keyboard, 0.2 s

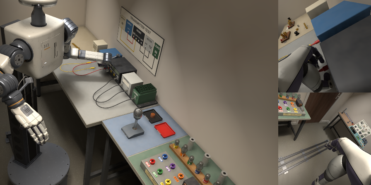R -279 834 788, 0 100 0, 91 0 -41, 96, tips 15 -12 123, 21 106 124, 4 106 125, -13 107 122, -28 104 102. L -73 1229 1970, 16 97 17, 51 6 -86, 18, tips 18 -23 107, 17 -68 108, 7 -44 68, -10 -42 60, -22 -40 54. Base. Camera 1270, 10 58 81, 99 -17 0

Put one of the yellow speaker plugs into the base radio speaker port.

L> s1 x2 thumb 0 -2 -1 middle 0 1 3 ring 0 1 5 little 1 1 3
